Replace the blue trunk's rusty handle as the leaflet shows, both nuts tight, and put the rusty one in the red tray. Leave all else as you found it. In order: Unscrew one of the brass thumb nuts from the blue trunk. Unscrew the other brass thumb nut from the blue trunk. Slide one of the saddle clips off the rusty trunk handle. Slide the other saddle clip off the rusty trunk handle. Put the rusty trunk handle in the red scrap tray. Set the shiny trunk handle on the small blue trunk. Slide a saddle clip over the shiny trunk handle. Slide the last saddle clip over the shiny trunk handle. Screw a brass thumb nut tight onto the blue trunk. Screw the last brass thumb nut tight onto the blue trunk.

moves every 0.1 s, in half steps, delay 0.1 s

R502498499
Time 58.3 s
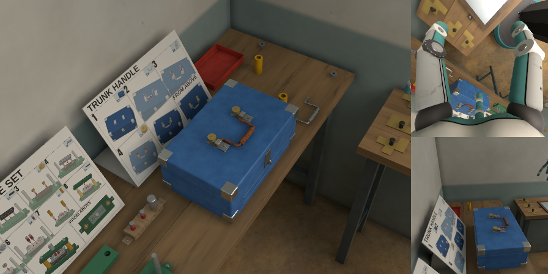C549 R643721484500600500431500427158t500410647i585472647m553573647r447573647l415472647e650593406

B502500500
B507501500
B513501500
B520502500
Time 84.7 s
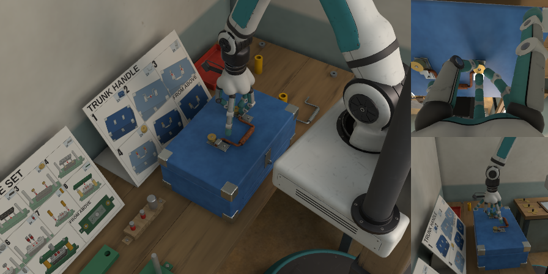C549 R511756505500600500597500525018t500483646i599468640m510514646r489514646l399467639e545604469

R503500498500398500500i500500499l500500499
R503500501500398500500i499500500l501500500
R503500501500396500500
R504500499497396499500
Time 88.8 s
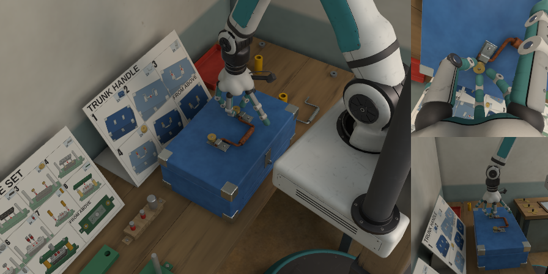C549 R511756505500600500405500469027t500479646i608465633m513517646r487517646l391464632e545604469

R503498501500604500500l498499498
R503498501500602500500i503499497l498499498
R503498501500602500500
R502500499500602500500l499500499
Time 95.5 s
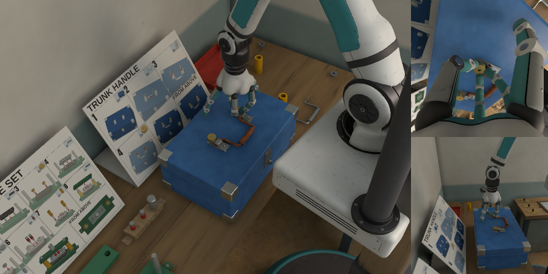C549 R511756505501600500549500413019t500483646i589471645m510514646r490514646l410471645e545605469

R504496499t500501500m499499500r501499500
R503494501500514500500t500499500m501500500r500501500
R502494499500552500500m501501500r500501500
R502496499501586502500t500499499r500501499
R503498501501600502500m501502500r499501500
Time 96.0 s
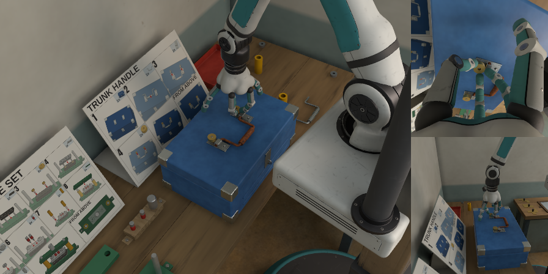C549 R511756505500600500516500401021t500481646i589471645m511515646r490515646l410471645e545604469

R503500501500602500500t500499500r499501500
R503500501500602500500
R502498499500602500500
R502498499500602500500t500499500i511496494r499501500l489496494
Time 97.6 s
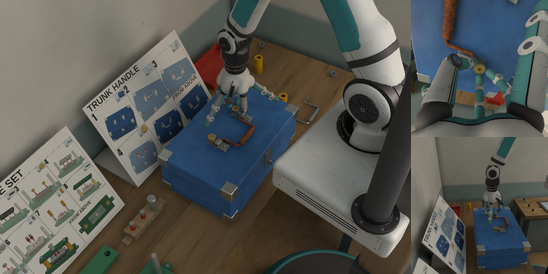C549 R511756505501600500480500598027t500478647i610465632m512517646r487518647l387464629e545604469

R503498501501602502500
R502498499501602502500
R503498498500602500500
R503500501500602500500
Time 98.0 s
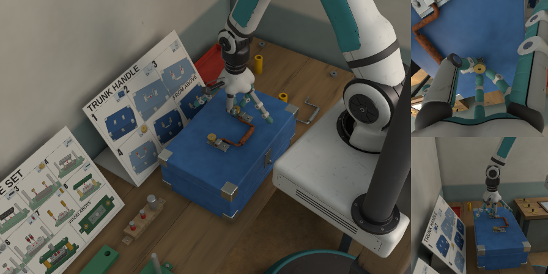C549 R511756505500600500554500584027t500478647i610465632m512517646r487518647l387464629e545604469

R503500501500602500500
R503498501500602500500
R502498499500602500500
R502500499500602500500
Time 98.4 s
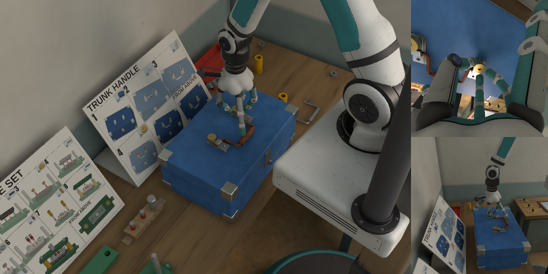C549 R511756505500600500597500523027t500478647i610465632m512517646r487518647l387464629e545604469

R503502501500602500500
R503502501502602499500
R502502499502586499500
R503500498501548502500
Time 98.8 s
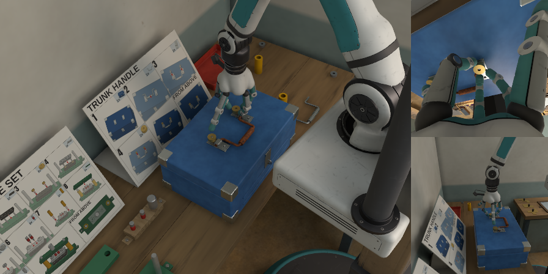C549 R511756505501600500588499452027t500478647i610465632m512517646r487518647l387464629e545605469

hold
hold
hold
Rt500503500i503499497m499498500r502497500
Rt500505500m498496500r503496500
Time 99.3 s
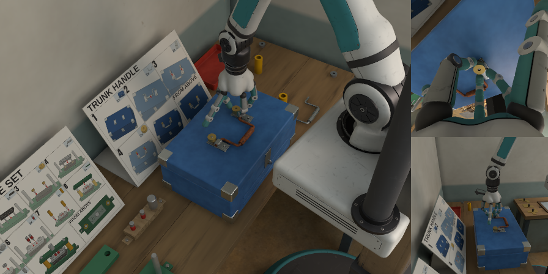C549 R511756505500600500585500447026t500479647i610465632m512517646r488517647l387464629e545604469

Rt500505500r503495500
Rt500500499m497496500r503495499
Rt500503498m499499499r501498498
Rt500507496i502499498m497497497r503496497l501500501
Rt500511495i498500501m496495496r504495496l505501504
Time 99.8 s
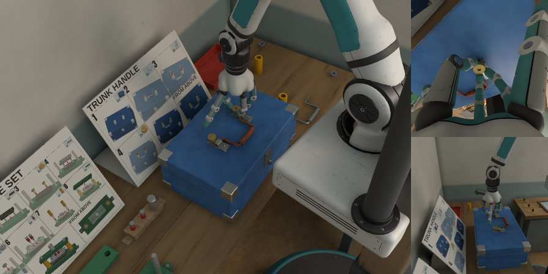C549 R511756505500600500585500447021t500480647i610465632m511515646r490514647l388464630e545604469

Rt500511495i495501504m496494496r505494496l507502506
R503498501500484500500i494502505l507502506
R503498501500444500500i495502504l506502505
R502498499500412500500l506502505
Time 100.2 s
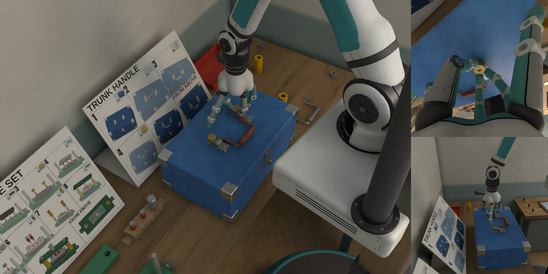C549 R511757505500600500593500464020t500482646i602467638m510515646r490514646l395466636e545605469

R502498499500400500500t500508496i498501501m498494497r504494497l506502505
R503498501500398500500t500509496m497492497
R503498501500398500500m497492496
R503498501500398500500r505494496
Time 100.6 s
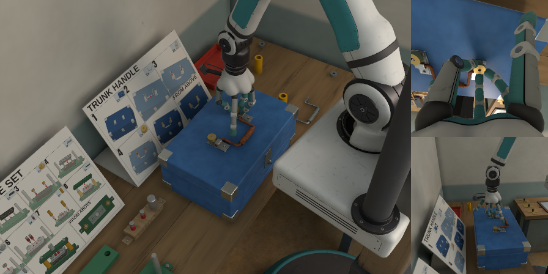C549 R511757505500600500593500538020t500482647i596469642m510515646r489514647l400467640e545604469

R503498501500396500500m498492496
R503498501500396500500
R502498499500398500500
R502498499500398500500
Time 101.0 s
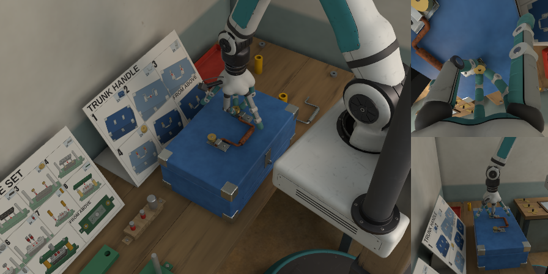C549 R511756505500600501539499592019t500482647i595469643m510515646r490514646l401467640e545604469

R503498501500398500500
R503498501499398498500
R502498499499398498500
R502498499498398501500
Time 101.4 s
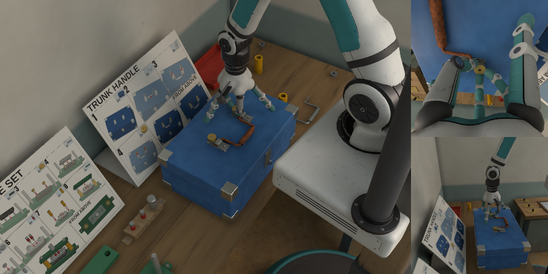C549 R511756505501600500464500593019t500482647i595469643m510515646r490514646l401467640e545605469

R502498499498396501500
R502498499500396500500
R502500499500398500500
R502498499500398500500
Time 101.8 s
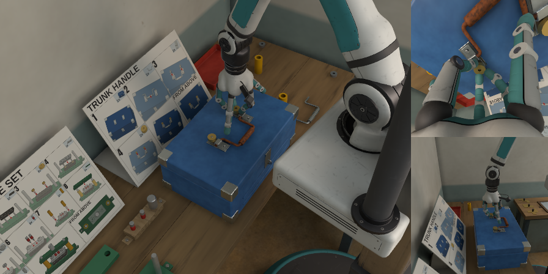C549 R511757505500600500409500541019t500482647i595469643m510515646r490514646l401467640e545605469

R502498499500398500500i504498497m498492496r506495496
R502500499500398500500
R503498498500398500500
R503498498500398500500
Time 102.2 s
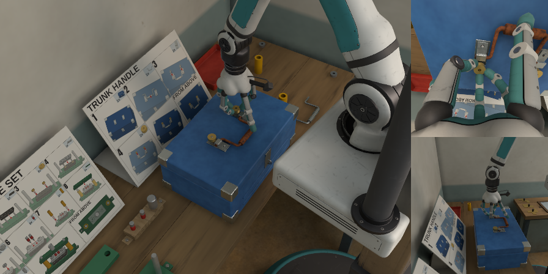C549 R511756505500600500406500466019t500482647i595469643m511515646r490514646l401467640e545604469

R503500498500398500500
R503500501500398500500
R504498499498396501500m497492496r504495497
R504498499498396501500
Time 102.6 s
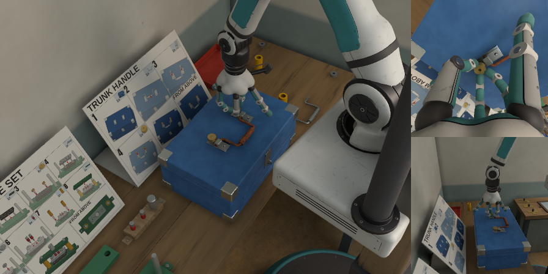C549 R511756505500600500457500410019t500482647i595469643m511515646r491514646l401467640e545604469

R503500498500398500500
R502500499500398500500
R503500501500398500500
R504498499500418500500
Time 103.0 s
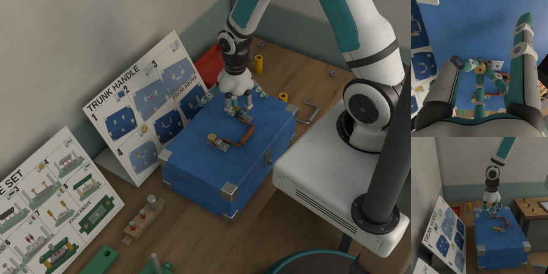C549 R511756505500600500532500405019t500482647i595469643m511515646r491515646l401467640e545605469

R504498499500458500500
hold
Rr503495497
hold
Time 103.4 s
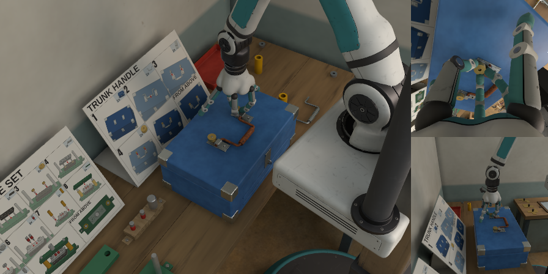C549 R511756505500600500549500413019t500482647i595469643m511515646r491514646l401467640e545604469

R503494501
R503482501
R504470502500506500500t500508496m497493497r502496499
R503464508500518500500t500507496m498494497r501497499
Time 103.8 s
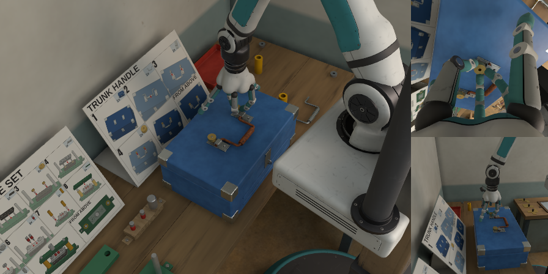C549 R511753505500600500547500412020t500482647i595469643m511515646r491514646l401467640e547603467

R504470519500540500500r501496499
R505484535500570500500t500508496m497493496r502495497
R506496544500592500500m496492496r503494497
R506500544500600500500t500509496
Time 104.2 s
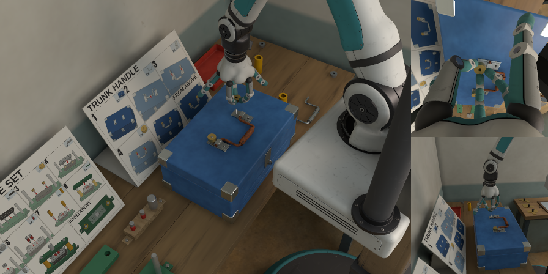C549 R512750512500600500501500400020t500482647i595469643m511515646r491514646l401467640e549602469

R507502541500600500500t500509495
R506510540503598501500
R506520533502596499500
R504532524500588500500
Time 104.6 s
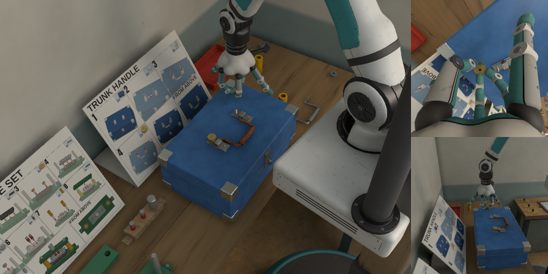C549 R513752520501600500433500426019t500482646i595469643m511515646r491514646l401467640e548606474

R503536515501568502500
R503532505503538501500
R503520501502514499500
Rt500508496m497493496r502496498
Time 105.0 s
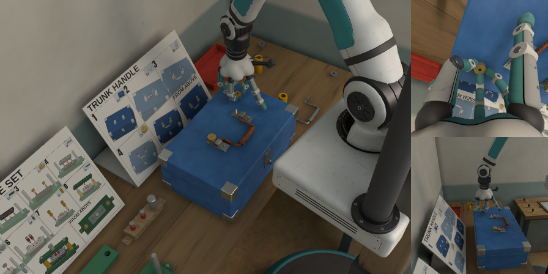C549 R513759522501600500412501452019t500482646i595469643m511515646r491514646l401467640e545610478

Rt500507497m497494497r501497499
Ri505499497
hold
R502500499498500501500t500504498i502499498m498497498r501498499
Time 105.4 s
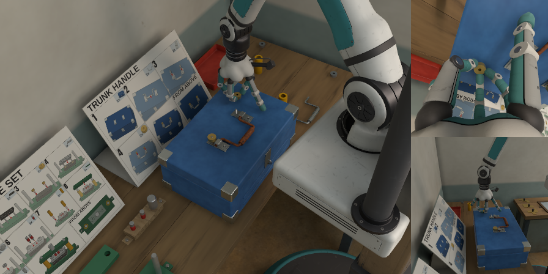C549 R513759522501600500412501452020t500482647i598468641m511515646r490514647l401467640e545610478

Rt500501500i498500501m500499500r501500500
Rt500499500m501500500r500501500
Ri499500501m501500500
Rt500499500i499500501m501501500r499501500
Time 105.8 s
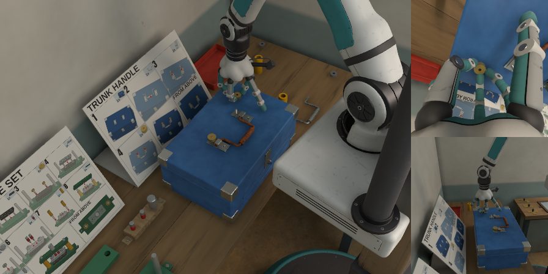C549 R513759522500600500412500452022t500480647i596468642m512516646r490515647l401467640e545611479

hold
Rt500495500i502500499m503504500r496504500l498499498
Rt500494499i508498495m503505500r496505500l493498494
Rt500495499i509498493m502504500r496504500l492498494
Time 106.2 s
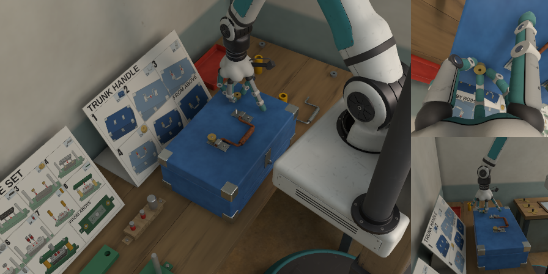C549 R513759522500600500412500452029t500477647i598468641m514518646r488518647l399467639e545611479

Ri512496490m501502500l490497492
Rt500501500i510497492l492498493
Rt500501500i508497493
Ri505499496l496499497
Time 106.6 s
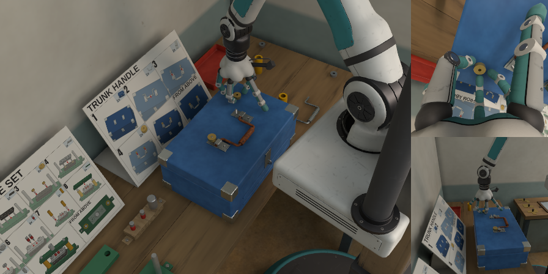C549 R513759522500600500412500452034t500475646i607465634m515520646r485520647l389464631e545611479

Ri505499496
Ri504499496
R502492499i503499497
R502480499i502499498
R502470499500502500500i504499496
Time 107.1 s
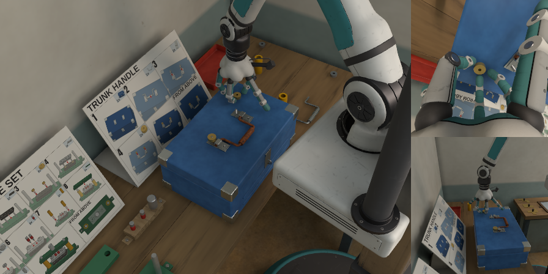C549 R512758522500600500412500452034t500475646i610465632m515520646r485520647l387464629e546609478

R502466499500506500500i503499497
R497470485500522500500
R487480463500552500500i502499498
R478490447500574500500
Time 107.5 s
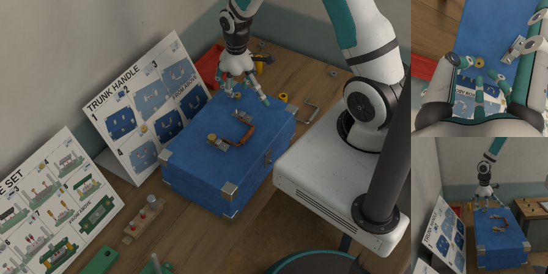C549 R512752520500600500407500464034t500475646i611464631m515520646r485520647l387464629e547605473

R476496444500586500500
R477498445500590500500i501500499
R479498452500592500500
R481498455500592500500
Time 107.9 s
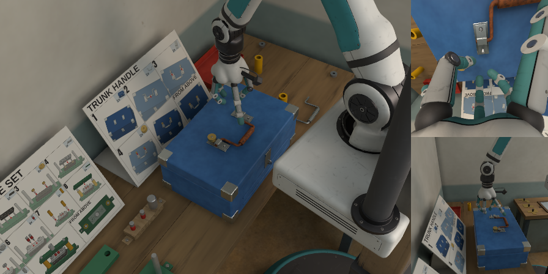C549 R506751508501600500404501528034t500475646i612464630m515520646r485520647l387464629e545603467

R481498455500592500500
R483500454501592502500i502499498
R483500454501592502500
R483498454498592501500
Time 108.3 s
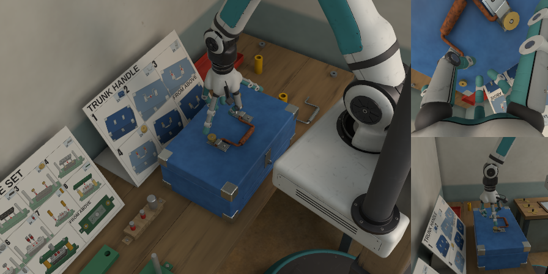C549 R502752498501600501444500583034t500475646i612464630m515520646r485520647l387464629e542602462

R481498455498590501500i501500499
R480498453500588500500
R479498449500584500500
R480498446499578503500
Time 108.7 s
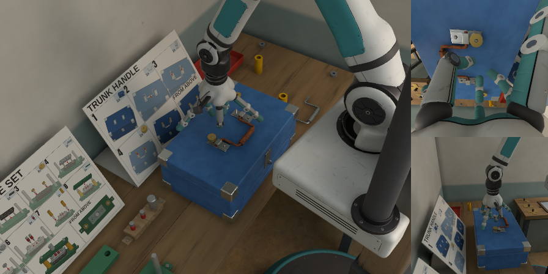C549 R497751488501600500508500600034t500475646i612464630m515520646r485520647l387464629e540602457

R484498455499560503500i502499498
R487498467500540500500
R495498482500520500500i502499498
Ri500500499
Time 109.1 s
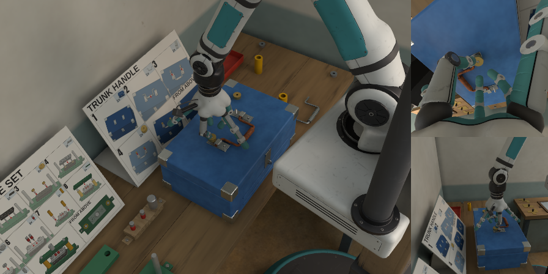C549 R493751479501600501546499589034t500475646i613464629m515520646r485520647l387464629e538601453

hold
hold
hold
Ri501500500
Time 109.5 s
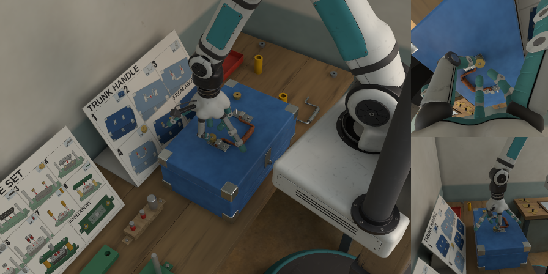C549 R493751479500600500547499589034t500475646i612464629m515520646r485520647l387464629e539601453

Ri500500501
Ri500500501
hold
hold
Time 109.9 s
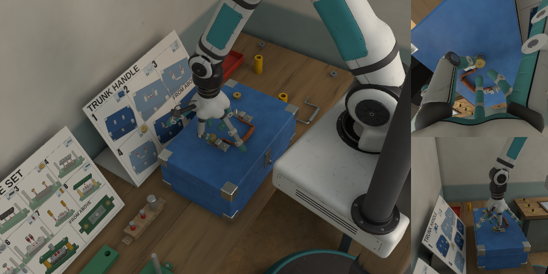C549 R493751479500600500546500589034t500475646i613464630m515520646r485520647l387464629e539601453

R503510501498500501500
R503522501
R501524502
R500518500
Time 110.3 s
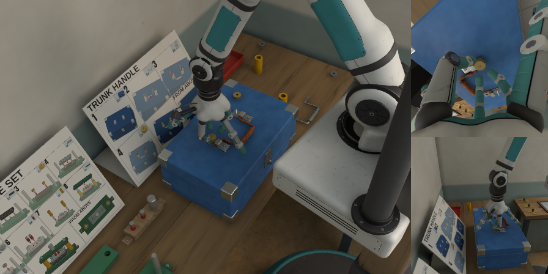C549 R493755479500600500547500589034t500475646i612464630m515520646r485520647l387464629e536603455

hold
R504502499
hold
hold
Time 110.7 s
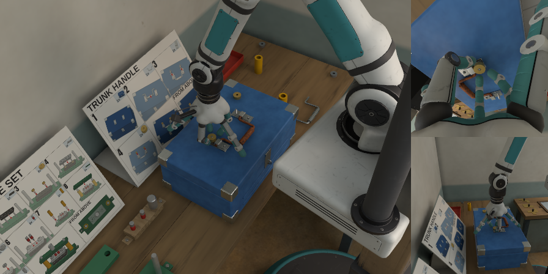C549 R493757479500600500546500589034t500475646i612464630m515520646r485520647l387464629e535604456

Rt500501500m499499500r501498500
Rt500505500m497496500r503495500
hold
Rt500505500m497496500r504495500
Rt500505500m497496500r504495499
Rt500505500m497496500r504495499
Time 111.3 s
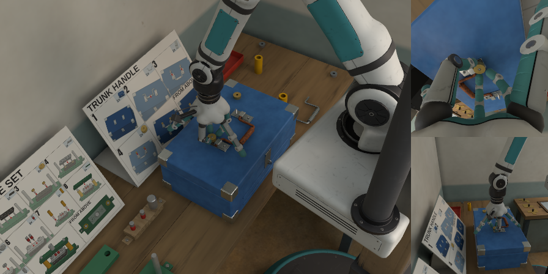C549 R493757479500600500546500589023t500481646i612464630m512516647r488515647l387464629e535604456

Rt500499500m497496500r501499499
Rt500502498m499498498r502497498
Rt500506497i499500501m497496497r504495497l503501502
Rt500507497i495501504r504494497l506502505
R502498499500494500500i493502506r504495497l506502505
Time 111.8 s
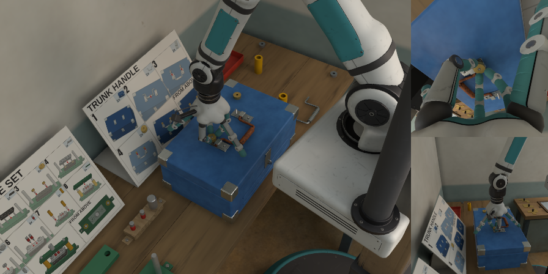C549 R493757479500600500546500589020t500482646i611464631m511515646r490514647l389464631e535604456

R503498501500458500500i493502506l506502505
R503498501500418500500i494502505m497496497r504494497l506502505
R503498501500400500500t500504498i494502504m498496498r504496498l506502505
R503498501498398501500i498501501l506502504
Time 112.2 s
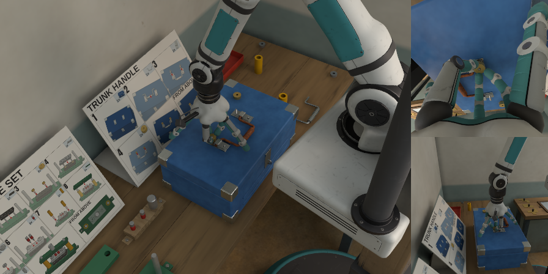C549 R493756479500600500507500600016t500484645i604466637m509514645r489512646l396466636e535604456

R503500501498398501500i501500499r505498498l505501503
R502500499501398502500i499500500r504497498l503500501
R502500499501398502500i497501502l501500501
R502502499500396500500i497501502
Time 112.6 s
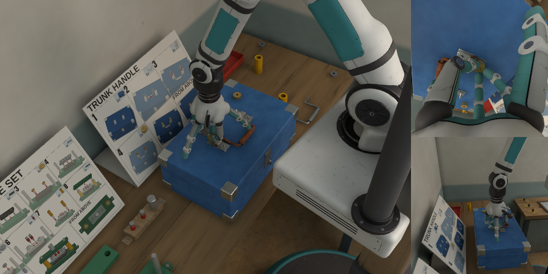C549 R493756479500600500436500577014t500486645i601467638m509512645r489512646l401468640e535604455

R503502501500396500500r504498498
R503502501500398500500
R504502499500398500500l499500499
R504502499498398501500
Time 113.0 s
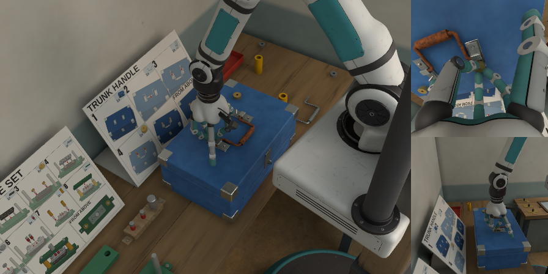C549 R493756479500600500401500510013t500486645i599468640m509512645r490511646l401468640e535604455

R504502499498398501500
R504502499500398500500
R504502499500396500500
R504502499500396500500
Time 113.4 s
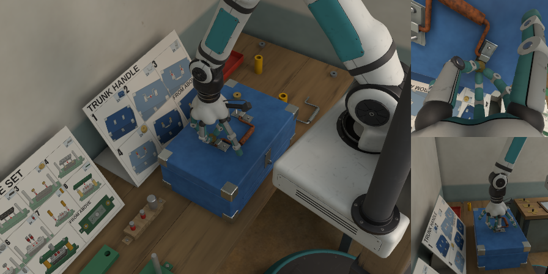C549 R492756479500600500422500438013t500486644i599468640m509512645r490511646l400468639e535604456

R504502499500398500500
R504502499500398500500
R504502499500396500500
R503502501499396503500
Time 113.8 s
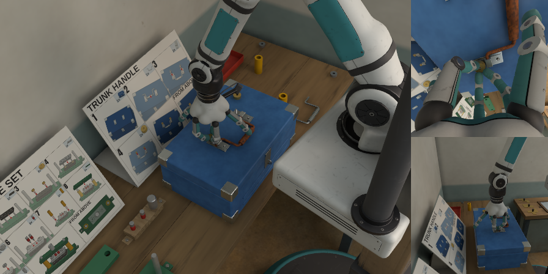C549 R492756479500600500488500401013t500487644i599468640m509512645r490511646l400468639e535604455

R503502501498398501500
R503502501500398500500
R503502501501404502500
R503502501501440502500
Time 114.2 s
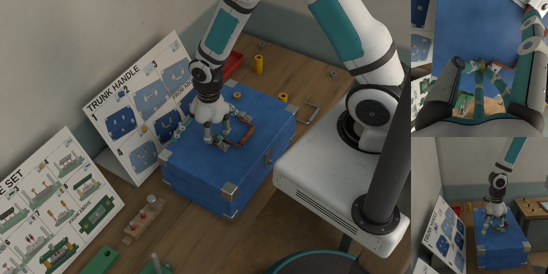C549 R492756479500600500560499420013t500487644i599468640m509513645r491511646l400468639e535604455

hold
R504502502500496500500
hold
hold
